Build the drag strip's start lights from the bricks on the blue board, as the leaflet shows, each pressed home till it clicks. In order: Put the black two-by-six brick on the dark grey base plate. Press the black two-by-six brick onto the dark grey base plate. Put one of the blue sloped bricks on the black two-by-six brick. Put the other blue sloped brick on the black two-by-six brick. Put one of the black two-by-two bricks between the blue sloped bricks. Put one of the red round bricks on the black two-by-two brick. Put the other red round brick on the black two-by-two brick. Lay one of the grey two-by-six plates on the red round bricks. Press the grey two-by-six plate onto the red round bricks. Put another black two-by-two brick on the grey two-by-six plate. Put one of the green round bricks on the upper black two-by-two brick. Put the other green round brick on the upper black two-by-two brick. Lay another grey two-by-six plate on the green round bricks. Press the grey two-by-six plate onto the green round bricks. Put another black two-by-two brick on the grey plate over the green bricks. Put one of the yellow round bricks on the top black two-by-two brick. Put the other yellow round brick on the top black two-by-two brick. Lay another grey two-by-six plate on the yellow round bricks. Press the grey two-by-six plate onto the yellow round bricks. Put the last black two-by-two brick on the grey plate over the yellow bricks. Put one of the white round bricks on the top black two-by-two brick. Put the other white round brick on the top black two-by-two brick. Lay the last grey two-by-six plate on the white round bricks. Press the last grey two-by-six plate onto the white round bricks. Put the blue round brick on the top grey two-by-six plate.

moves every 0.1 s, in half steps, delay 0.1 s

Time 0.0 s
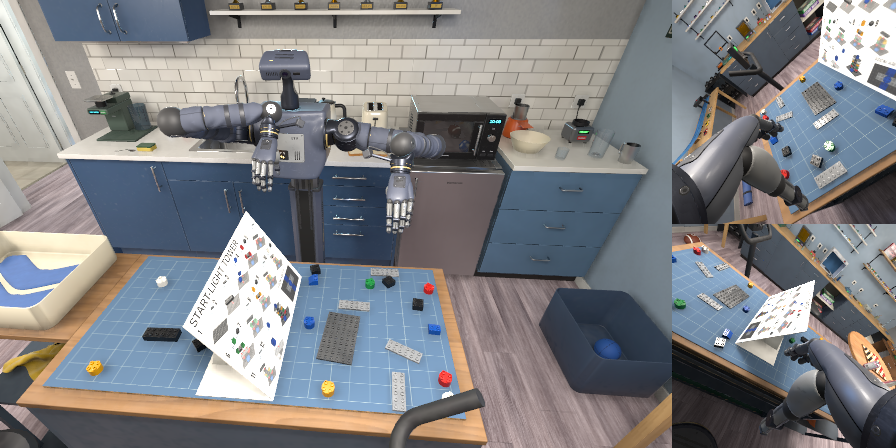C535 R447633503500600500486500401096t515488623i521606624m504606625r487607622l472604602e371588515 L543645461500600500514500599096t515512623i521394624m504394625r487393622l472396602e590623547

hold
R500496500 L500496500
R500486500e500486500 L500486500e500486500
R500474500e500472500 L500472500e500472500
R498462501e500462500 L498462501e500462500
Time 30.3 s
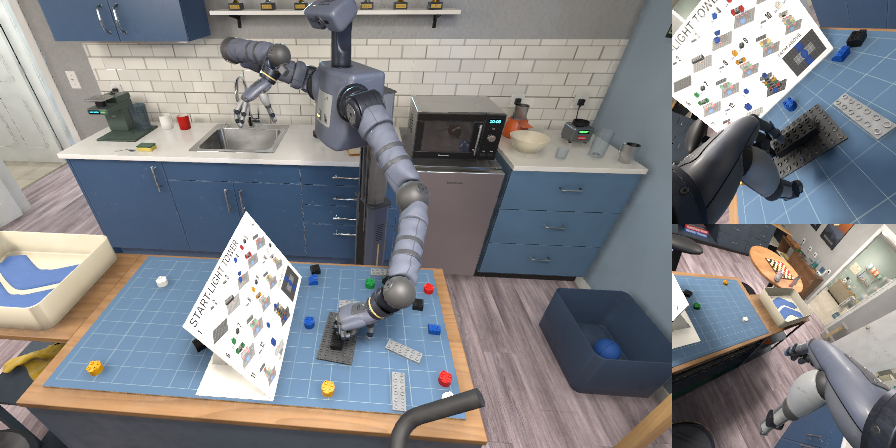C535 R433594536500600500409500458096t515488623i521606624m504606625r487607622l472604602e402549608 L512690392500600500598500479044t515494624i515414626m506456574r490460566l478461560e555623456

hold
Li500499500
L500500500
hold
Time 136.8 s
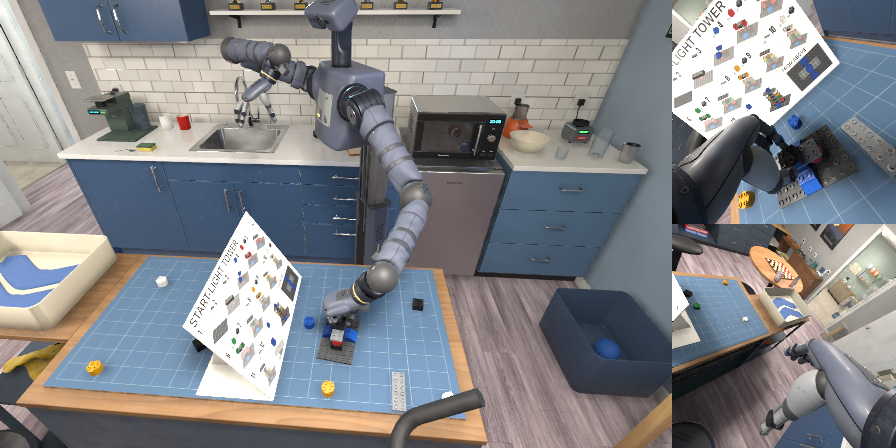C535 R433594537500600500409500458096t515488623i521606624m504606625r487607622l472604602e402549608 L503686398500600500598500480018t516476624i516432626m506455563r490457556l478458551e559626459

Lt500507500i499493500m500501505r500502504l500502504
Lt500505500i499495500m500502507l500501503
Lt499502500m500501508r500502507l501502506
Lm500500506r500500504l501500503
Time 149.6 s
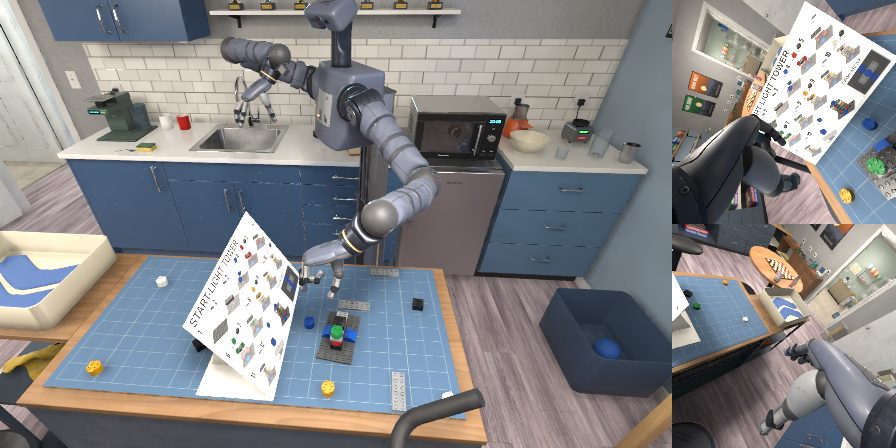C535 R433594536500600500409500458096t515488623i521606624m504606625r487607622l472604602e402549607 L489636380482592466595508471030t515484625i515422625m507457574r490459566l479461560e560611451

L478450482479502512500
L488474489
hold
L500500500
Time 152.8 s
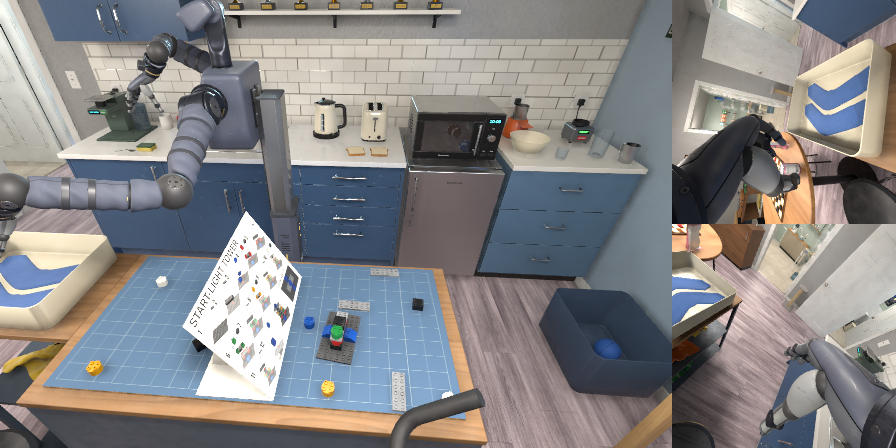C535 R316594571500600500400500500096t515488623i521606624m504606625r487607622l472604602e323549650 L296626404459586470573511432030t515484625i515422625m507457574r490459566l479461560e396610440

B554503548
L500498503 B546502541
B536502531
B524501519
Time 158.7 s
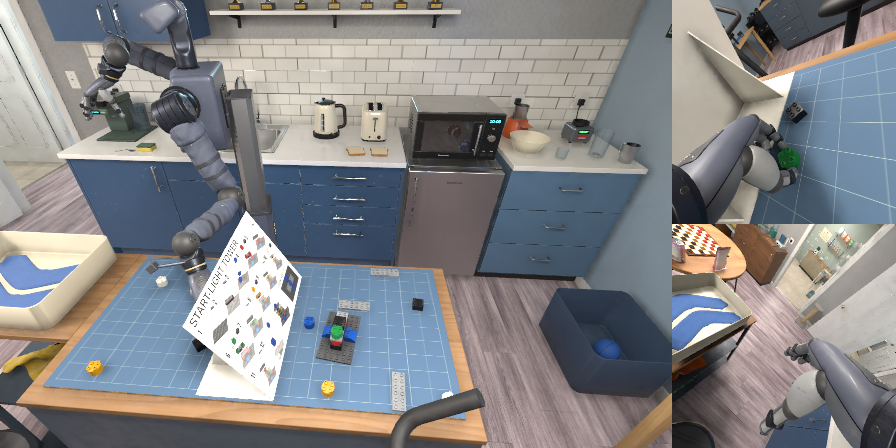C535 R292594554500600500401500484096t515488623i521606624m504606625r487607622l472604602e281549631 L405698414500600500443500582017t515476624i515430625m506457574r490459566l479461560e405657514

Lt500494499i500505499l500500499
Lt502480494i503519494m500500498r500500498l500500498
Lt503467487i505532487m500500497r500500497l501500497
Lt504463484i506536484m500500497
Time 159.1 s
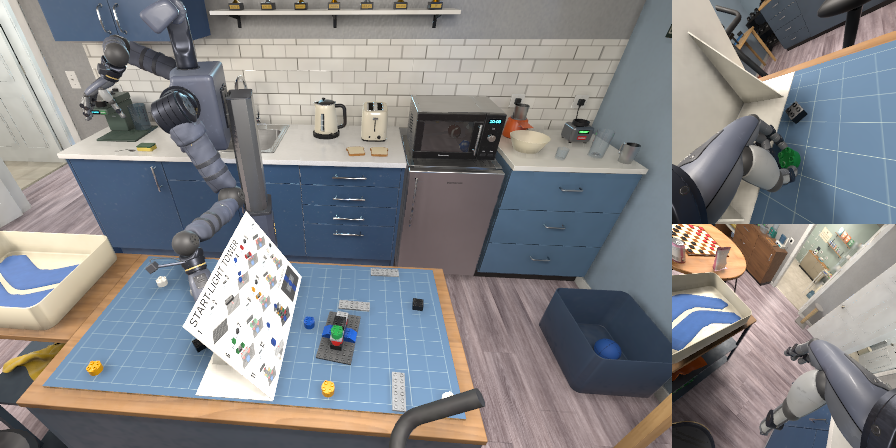C535 R292594554500600500401500484096t515488623i521606624m504606625r487607622l472604602e281549631 L405698414500600500443500582014t515473624i515432625m506457574r490459565l479461559e405657514

Li505536483m500500497r500500497l501499497
Lm500500497r500500497
Lt506464484m500500497l500500498
Lm500500497r500500497l500500498
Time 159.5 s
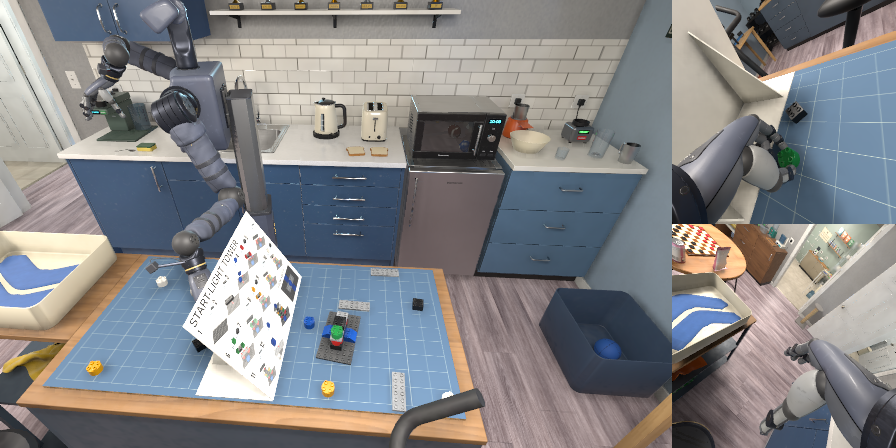C535 R292594554500600500401500484096t515488623i521606624m504606625r487607622l472604602e281549631 L405698414500600500443500582012t514472624i515432625m506457570r490459561l479460556e405657514

hold
L500498500i507536484m500500497r500499497l500499498
L500486500
L500468500m500500497l500499498
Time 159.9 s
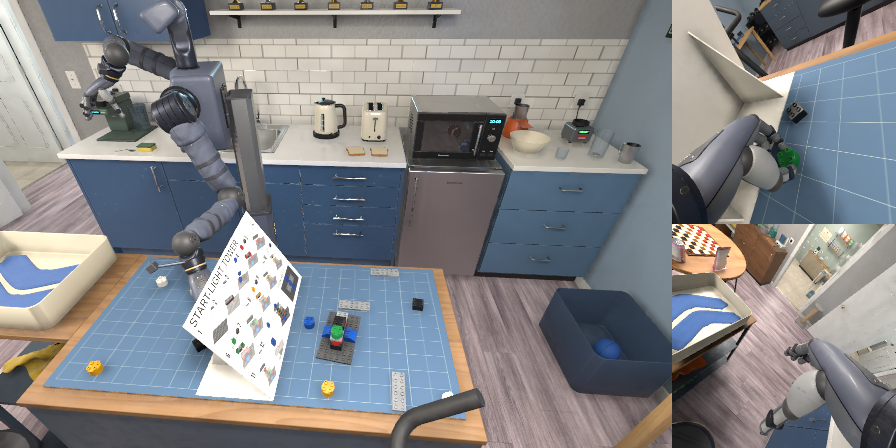C535 R292594554500600500401500484096t515488623i521606624m504606625r487607622l472604602e281549631 L405698414500600500443500582012t515472624i515432625m507457567r491459558l479460553e405657514

L500440500m500499498r499499499
L499414498499500498500e519490482
L495392497496502498500e524488473
L488380494493504501500m500499499r500499499l500499499e522490464
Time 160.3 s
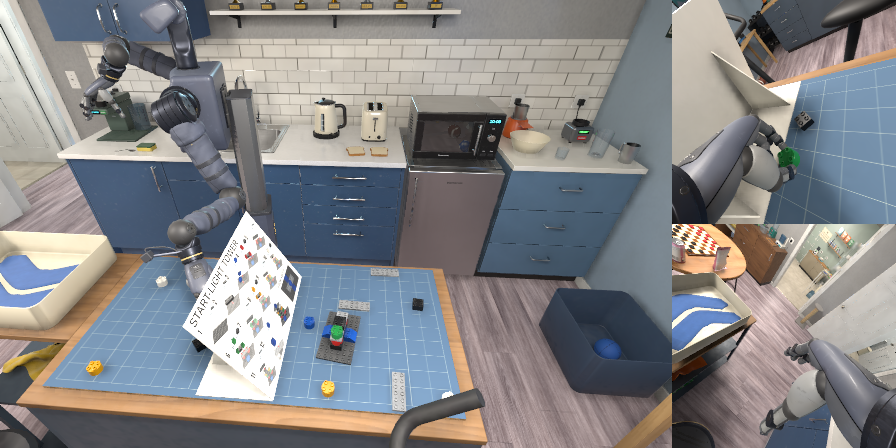C535 R292594554500600500401500484096t515488623i521606624m504606625r487607622l472604602e281549631 L405686414500600499443501582013t515472624i515432625m507456564r490458557l478459552e407656512

L474382490487508500500e514492463
L461390483480514498500e508492465
L448396477473520499500e503494469
L439398472466524499500e502496470
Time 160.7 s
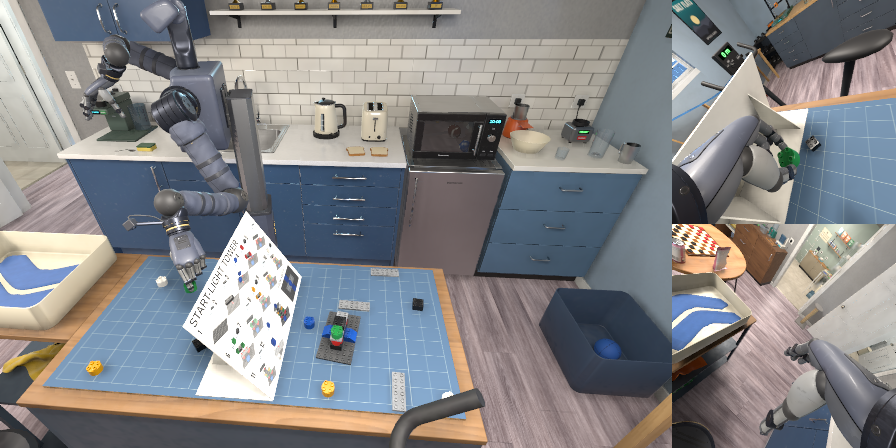C535 R292594554500600500401500484096t515488623i521606624m504606625r487607622l472604602e281549631 L400660411501599489448510585013t515472624i515432625m507455563r490457556l478458551e411654504

L435398470463526502500e499496470
L435398470463528505500e498494466
L436400469463530505500e498492463
L439406469465528505500e498492463
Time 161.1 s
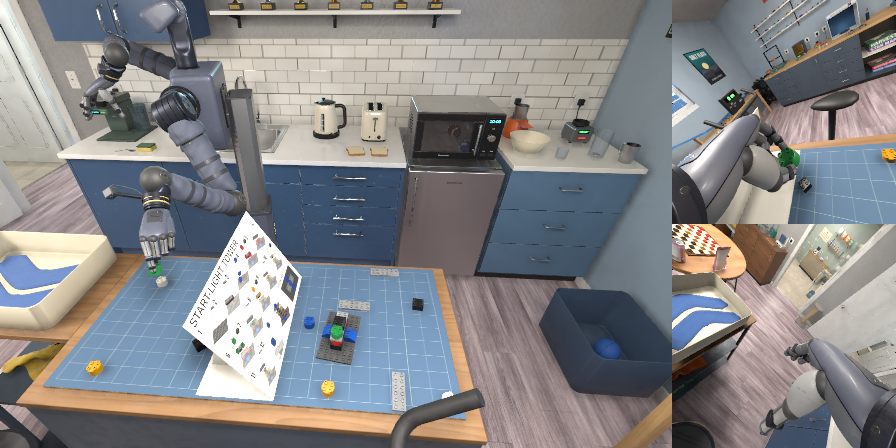C535 R292594554500600500401500484096t515488623i521606624m504606625r487607622l472604602e281549631 L386638404495593464465532588013t515472624i515432625m507455563r490457556l478458551e411653497

L450422476471524505500e499492467
L465442482478518505500e500494477
L482470491488510502500
L495490497
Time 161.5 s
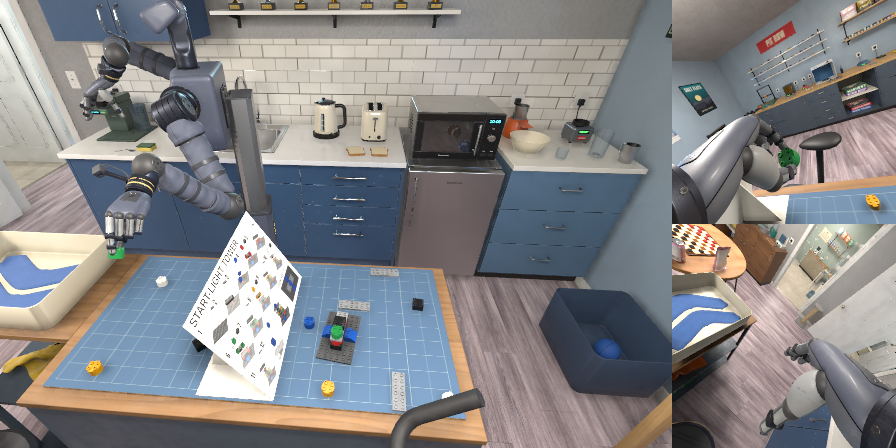C535 R292594554500600500401500484096t515488623i521606624m504606625r487607622l472604602e281549631 L374621398484583447479550584013t515472624i515432625m507455563r490457556l478458551e410651489

hold
hold
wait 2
B500500502
B500500508
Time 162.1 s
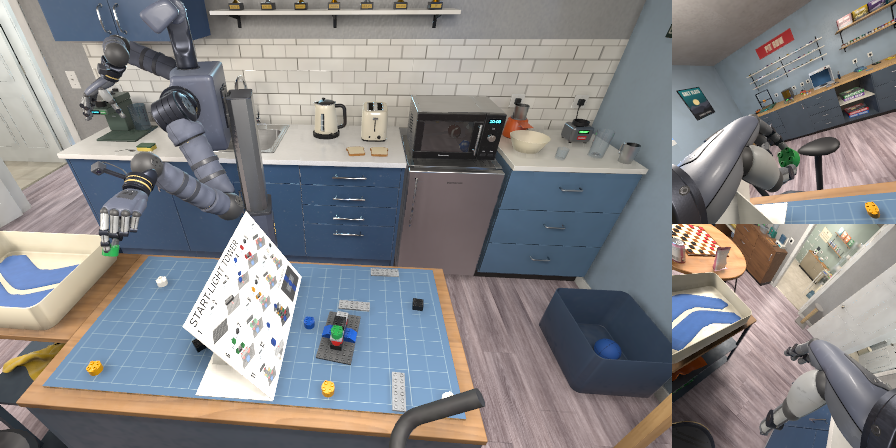C535 R292594554500600500401500484096t515488623i521606624m504606625r487607622l472604602e281549631 L374619398483582446480551584013t515472624i515432625m507455563r490457556l478458551e410651489

B500500518
B500500528
B500500538
R502500496 L504502499 B500500546
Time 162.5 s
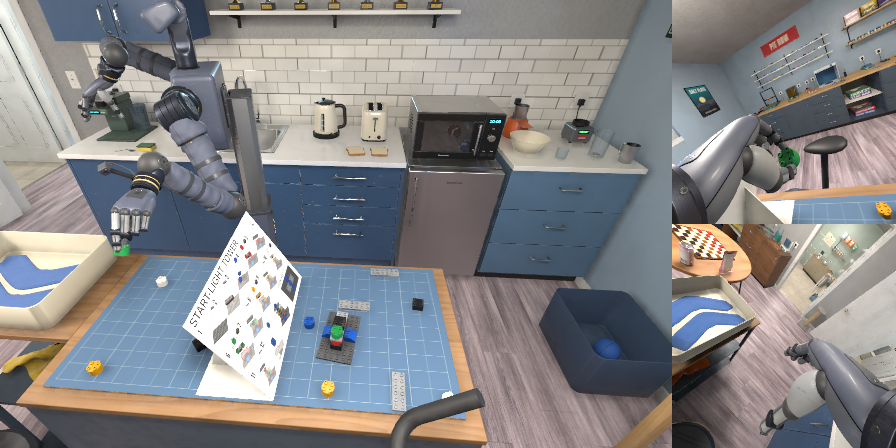C535 R293594550500600500402500479096t515488623i521606624m504606625r487607622l472604602e278549626 L382619398486582445476551582013t515472624i515432625m507455563r490457556l478458551e414651490

B500500553
B500500559
B500500566
L501498502 B500500571
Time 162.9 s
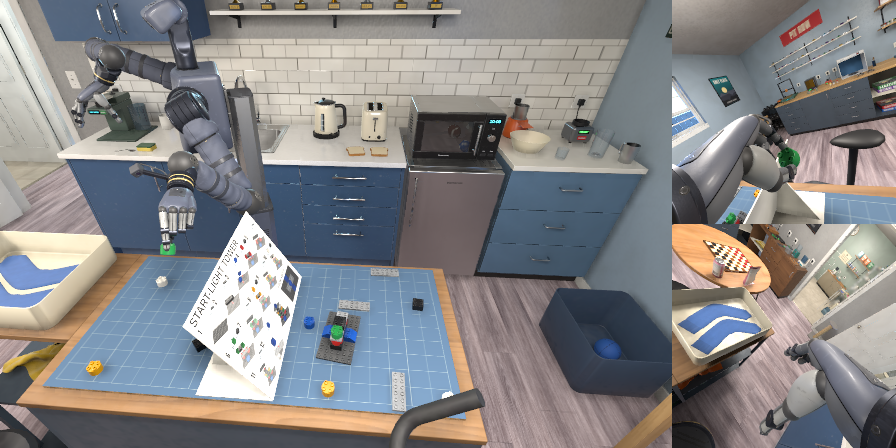C535 R297594535500600500407500464096t515488623i521606624m504606625r487607622l472604602e271549608 L409619399495582443463551578013t515472624i515432625m507455563r490457556l478458551e427651496

B500500575
B500500578
B500500581
B500500581
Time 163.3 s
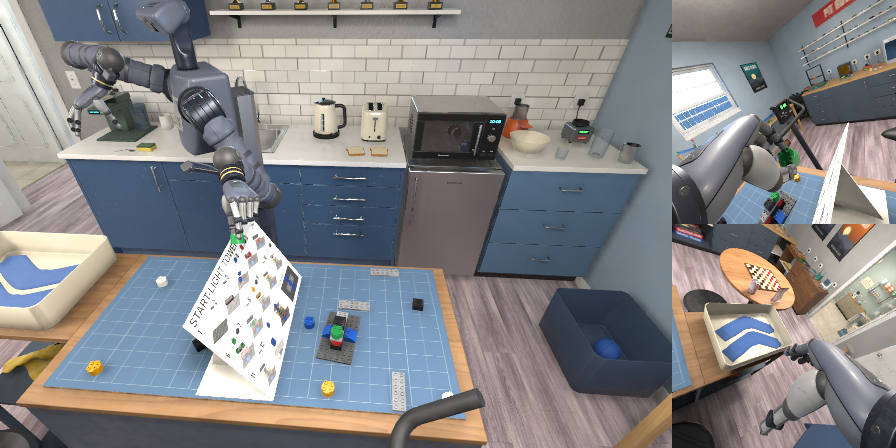C535 R307594517500600500417500445096t515488623i521606624m504606625r487607622l472604602e266549582 L447619409507582444447551568013t515472624i515432625m507455563r490457556l478458551e442651508

L501500502 B500500581
B500500580
B500500578
B500500574
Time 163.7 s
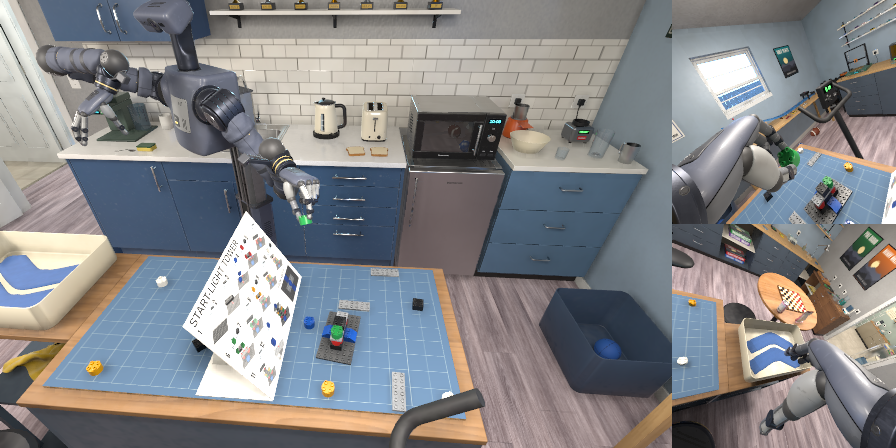C535 R323594500500600500433500426096t515488623i521606624m504606625r487607622l472604602e266549553 L485619430521582447432551553013t515472624i515432625m507455563r490457556l478458551e456651524

B500500569
B500500563
B500500556
L497498500 B500500549
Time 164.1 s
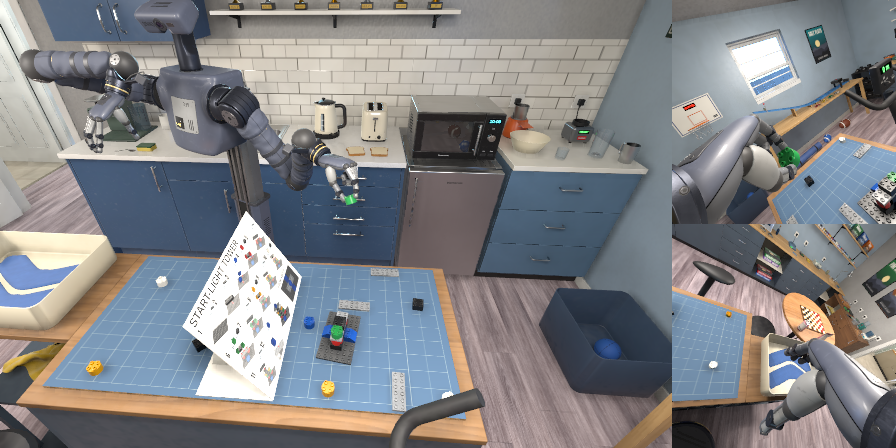C535 R339594489500600500450500413096t515488623i521606624m504606625r487607622l472604602e273549529 L512619454531582453422551537013t515472624i515432625m507455563r490457556l478458551e464651541

B500500542
L499500498 B500500533
L499500498 B500500524
B499500514
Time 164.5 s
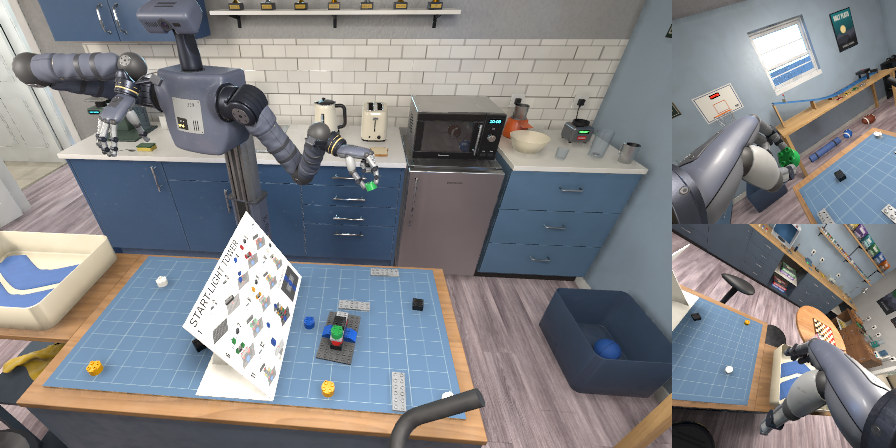C535 R350594484500600500462500408096t515488623i521606624m504606625r487607622l472604602e279549515 L526619472537582457418551527013t515472624i515432625m507455563r490457556l478458551e467651551

R496500501 L496498498
hold
hold
hold
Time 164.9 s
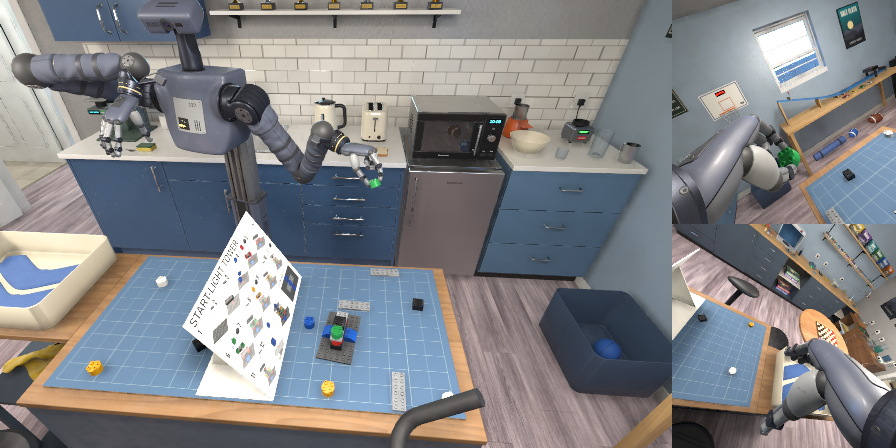C535 R352594484500600500464500407096t515488623i521606624m504606625r487607622l472604602e280549513 L528619475538582458418551525013t515472624i515432625m507455563r490457556l478458551e468651553

Lt504464484
hold
hold
hold
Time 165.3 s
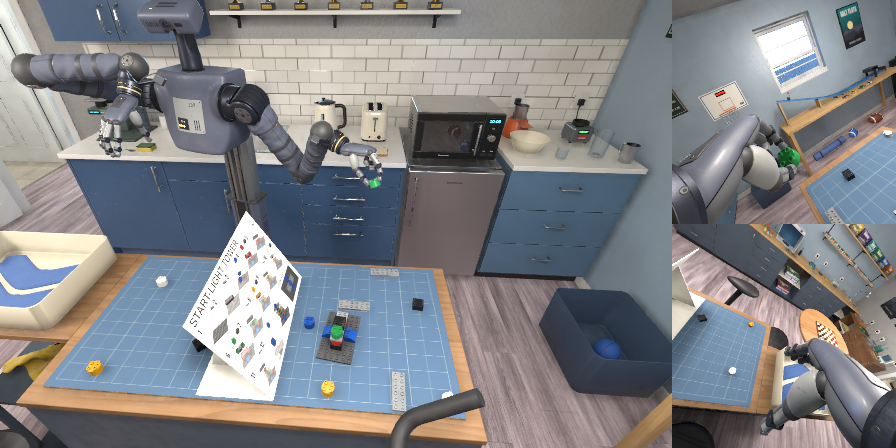C535 R352594483500600500464500407096t515488623i521606624m504606625r487607622l472604602e280549513 L528619475538582458418551525013t515472624i515432625m507455563r490457556l478458551e468651553

L499496498
L495484491501500502500
L492478478504498505500
L485494453508496509500
